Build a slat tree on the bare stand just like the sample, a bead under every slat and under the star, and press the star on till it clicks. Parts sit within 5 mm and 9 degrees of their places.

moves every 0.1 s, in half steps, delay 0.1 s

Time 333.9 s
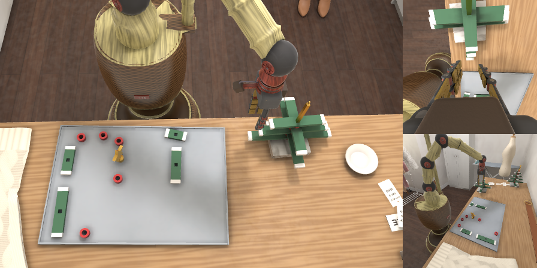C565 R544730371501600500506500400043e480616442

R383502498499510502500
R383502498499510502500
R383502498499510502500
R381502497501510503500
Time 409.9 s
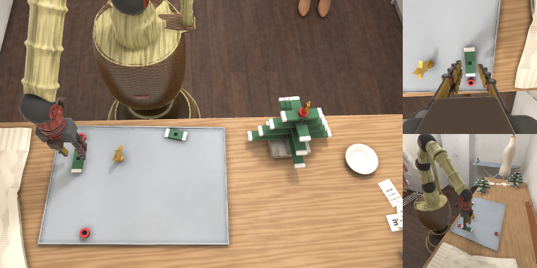C565 R410754352501600500400501499043e434620431

R501496503
hold
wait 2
R500496504
hold
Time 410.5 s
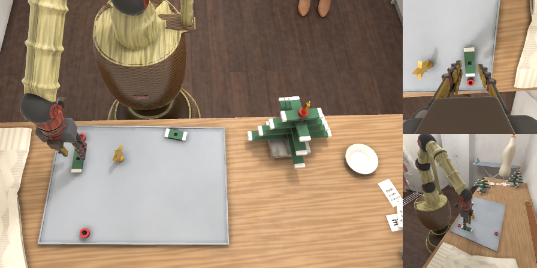C565 R410754352500600500400500499043e434620431

R499496502
hold
hold
R502514501
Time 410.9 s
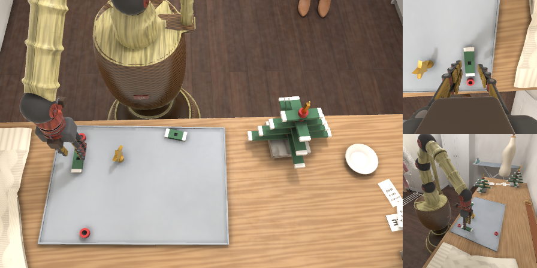C565 R410754352500600500400500499043e434620431

R503532499
R501540498
R501532498
R499524502
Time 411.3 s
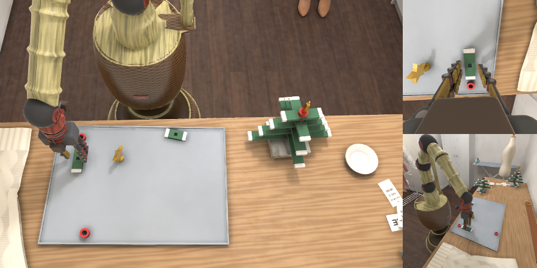C565 R410761352500600501400500499043e433623427

R501516503
R501508503
R501502503
hold
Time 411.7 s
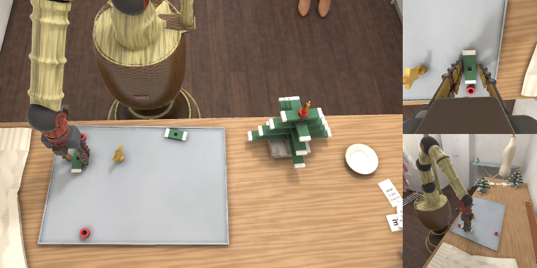C565 R410764352500600500400500499043e433624426

R499496502499500502460
R500496500499500502460
R501496503500500500460
hold
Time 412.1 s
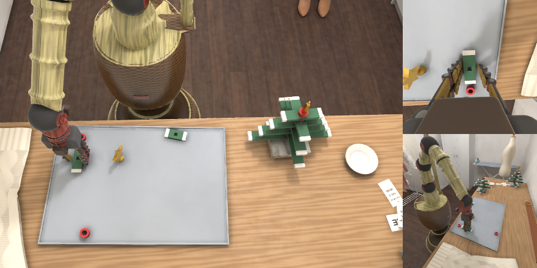C565 R410764352499600500400499499043e433624426

R501496503498500499460
hold
hold
hold
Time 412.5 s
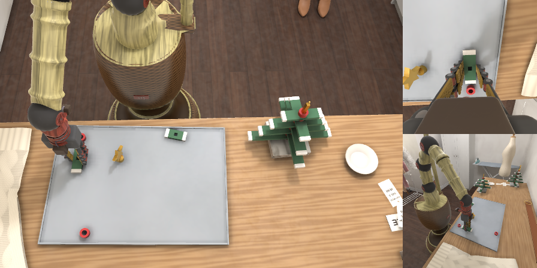C565 R410764352500600499400500499032e433624426

R500498500
hold
hold
hold
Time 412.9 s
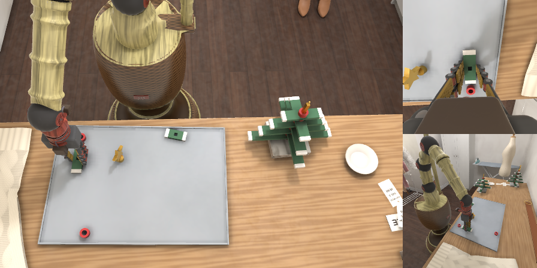C565 R410764352500600500400500499031e433624426

R501474503
R507450503
R524428506
R545424511
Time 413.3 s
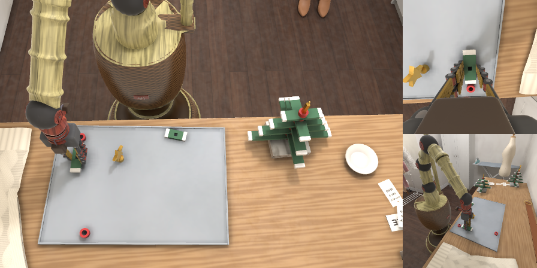C565 R411758352500600499400500499031e435620431

R570428509
R589438511502498501500
R601452514
R605460514501498498500
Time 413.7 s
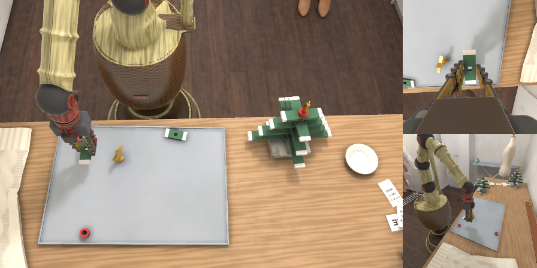C565 R426744354499600499400499498031e443615440

R605462514
R605464514502498496500
R605464516
R605466514501498498500
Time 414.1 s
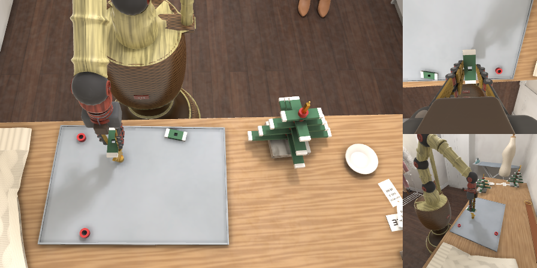C565 R448737356499600500400499497031e449612446

R605464514499496497500
R607464515
R605464514501498498500
R605464514501498498500
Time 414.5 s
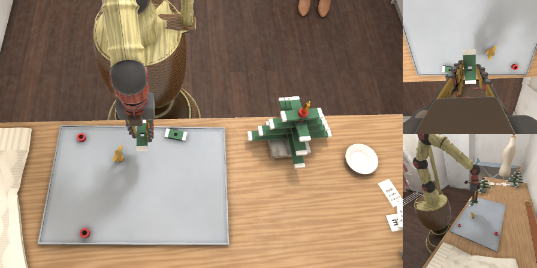C565 R470730359499600499400499495031e454610451

R605464516
R605464516502498496500
R605464514
R605466514501498498500
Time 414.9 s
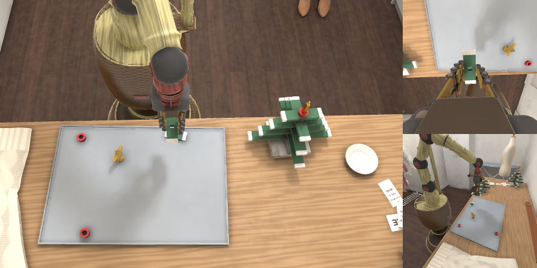C565 R492723362499600500400499494031e459610451

R605464514499496497500
R605464516
R605464516501498498500
R605464514501498498500
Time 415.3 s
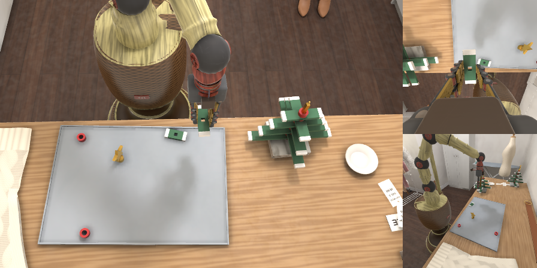C565 R514716365499600499400499492031e466610450

R605466514
R603466515501498498500
R603466515
R605466514499496497500
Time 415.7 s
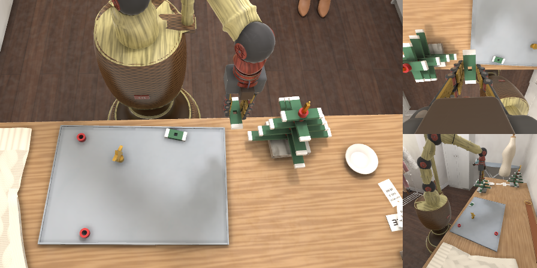C565 R537710367499600500400499491031e475613446

R605468516
R605468516
R605472516
R605474516501498498500
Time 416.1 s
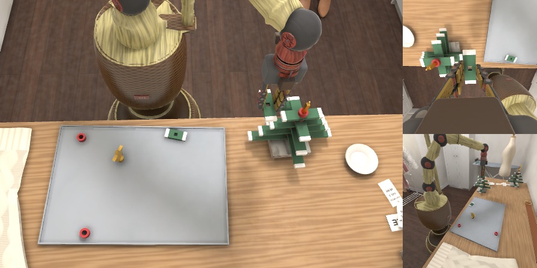C565 R559703370499600499401499489031e486617442

R596478514
R586482512
R565488511
R544492509
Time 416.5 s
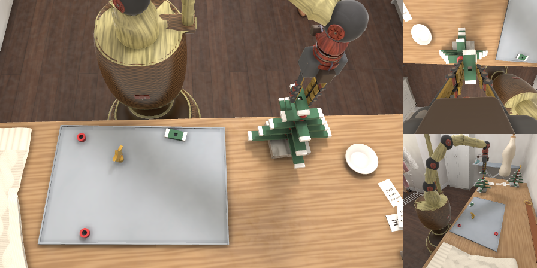C565 R579700372499600500401499488031e498623438

R522496505
hold
hold
hold
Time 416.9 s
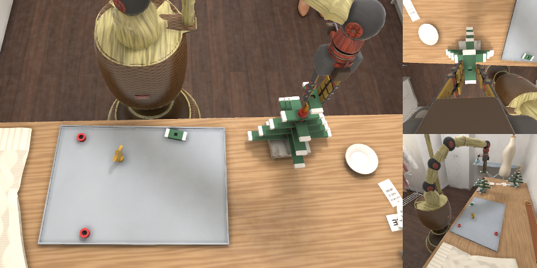C565 R584700373499600500401499488031e500624438

hold
hold
R497496503
R495494502
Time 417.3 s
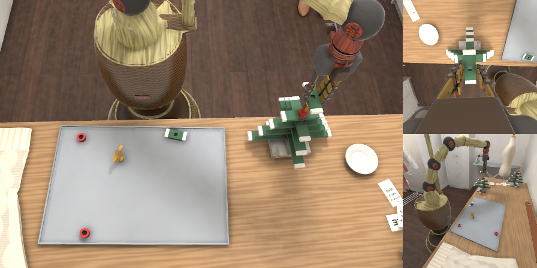C565 R584700373499600500401499488031e500624438

hold
hold
hold
R498506499
R496516498501502498500
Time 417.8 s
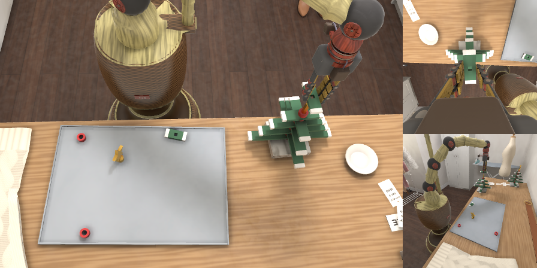C565 R583700373500600500401499488031e500624438

R496522498
R496520500
R497522503
R498520504
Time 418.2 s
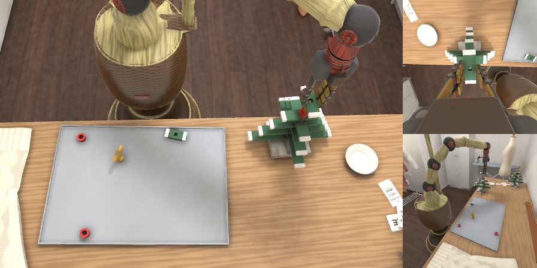C565 R583705372500600500401500489031e500625437

R498512504
hold
hold
hold
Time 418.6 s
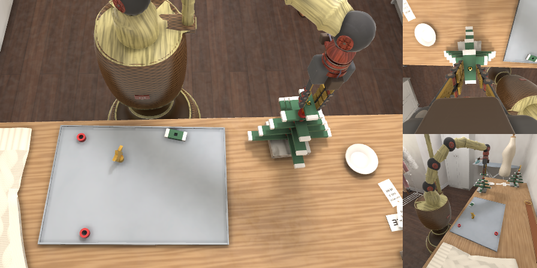C565 R583707372500600500401500489031e500625437

R499508502
R499522502
R499534502
R499534502
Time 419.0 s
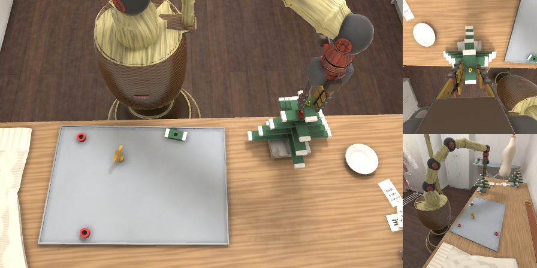C565 R583712372500600500401500489031e501626436

R499530502
R498522504
R499512502
hold
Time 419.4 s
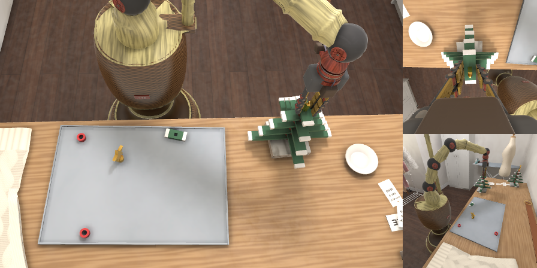C565 R583717372500600500401500489031e502627436

hold
hold
R498496504498500499512
hold
hold
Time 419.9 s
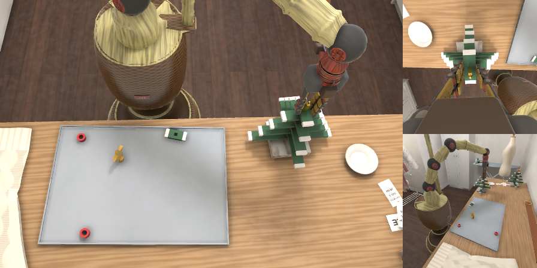C565 R583717372500600500401500489032e502627436

hold
hold
hold
R496488505
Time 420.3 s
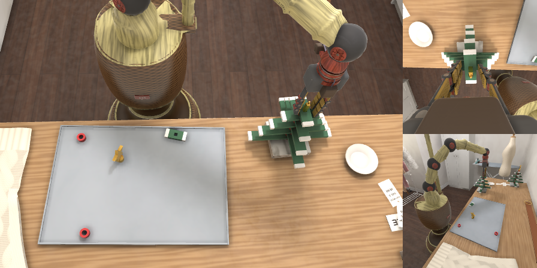C565 R583717372500600499401500489044e501626437

R495476511
R495464531
R491460555
R484460570
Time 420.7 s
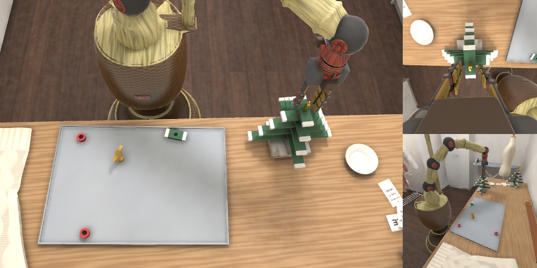C565 R583712378500600499401500489044e499623441

R473466571
R455478557
R434494536
R414508516
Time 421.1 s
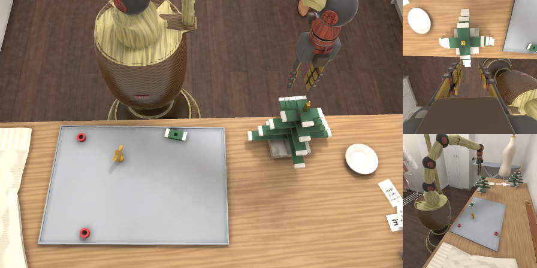C565 R574708390500600499401500489044e489616449

R399520501
R392524491
R392526487502502501500
R392528487
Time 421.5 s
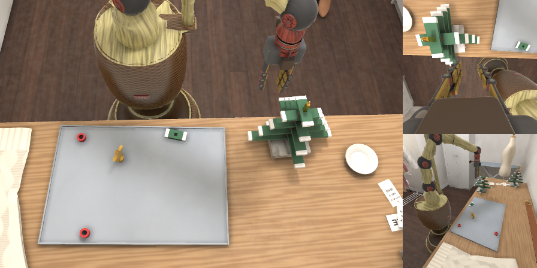C565 R553713388501600500401501490044e476611454

R391530489
R391528489499502502500
R392526487
R392528487499502502500
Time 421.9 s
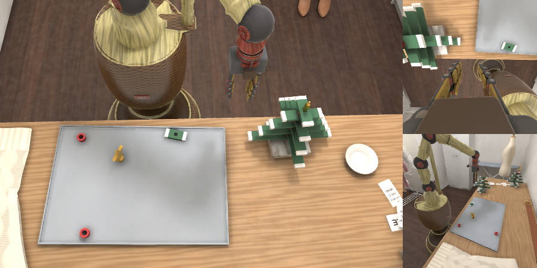C565 R530720385501600500400501491043e466609458

R390528486
R390528486499502502500
R390526486
R389528488
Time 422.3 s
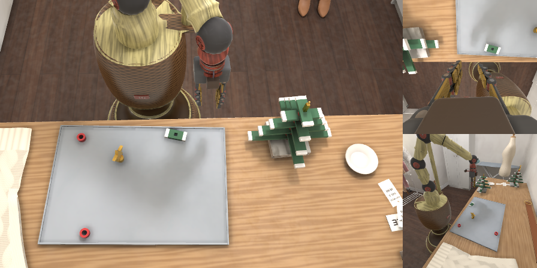C565 R508726382502600500400502492043e458609462

R389530488499502502500
R390528486
R391528484498502504500
R390528486500502504500
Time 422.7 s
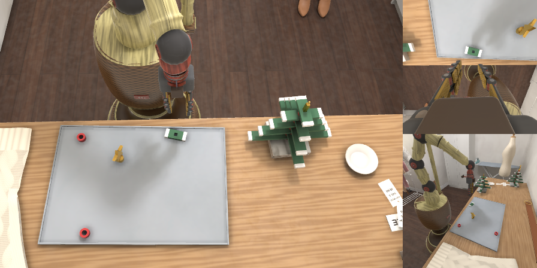C565 R485733379502600500400502493044e454609463

R390528486
R390530486499502502500
R390528486
R389528488498502504500
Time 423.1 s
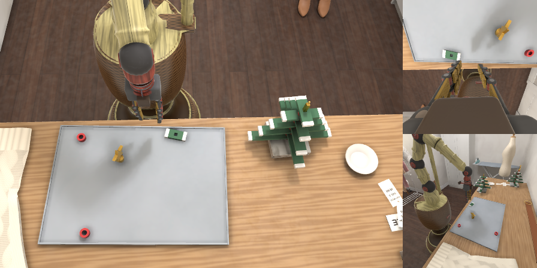C565 R463740376502600500400502495044e451610461

R390528486
R390530486500502504500
R388530485
R388530487
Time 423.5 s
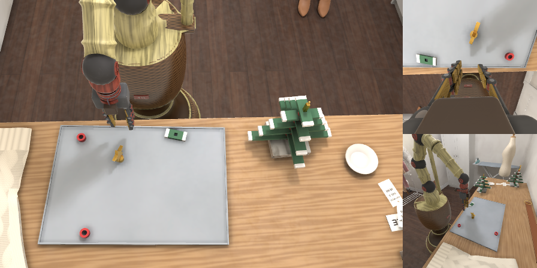C565 R441746373501600501400501496044e447611454

R389526490499502502500
R394526492
R400524493
R417518496
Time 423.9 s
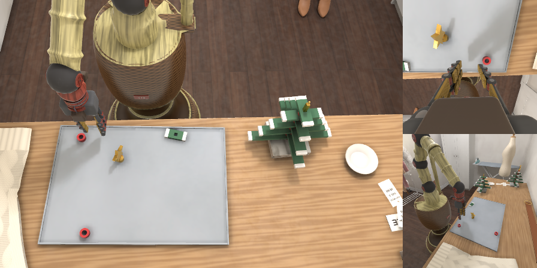C565 R419752371502600500400502497043e440614447

R437512498
R463506499
R485502500
hold
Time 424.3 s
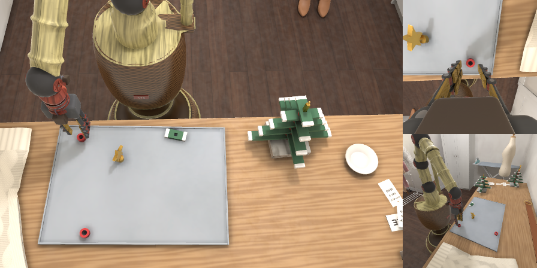C565 R410755371501600500400501497043e436616444

hold
hold
hold
hold
hold
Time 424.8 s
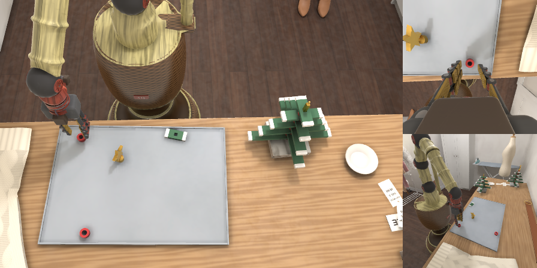C565 R410755371501600500400501497043e436616444

R502496501
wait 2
R501498503
R501500503
R499516502499500502500
R500530500
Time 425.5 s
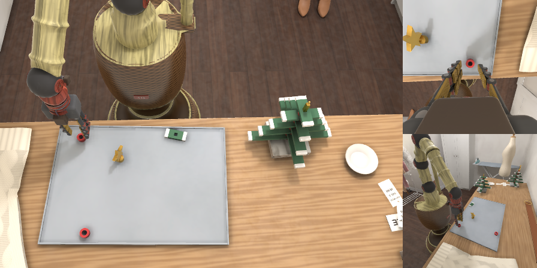C565 R410755371500600500400500497043e436616444

R500536500
R500528500
R499522502
R501516503
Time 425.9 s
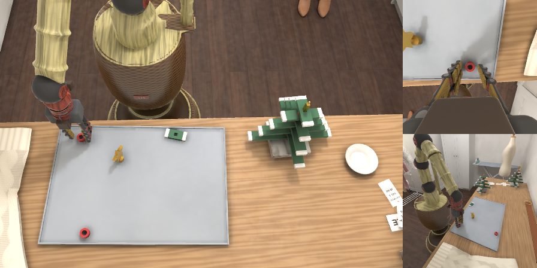C565 R410762370500600500400500497044e435618439

R499508502
hold
hold
R501496503500500500460
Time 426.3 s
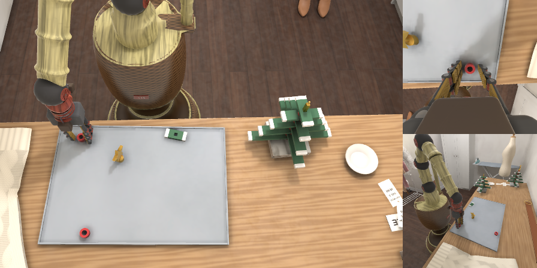C565 R410764370500600500400500497043e435619439

R501498503500500500460
R501498503500500500460
hold
R499496502500500500460
hold
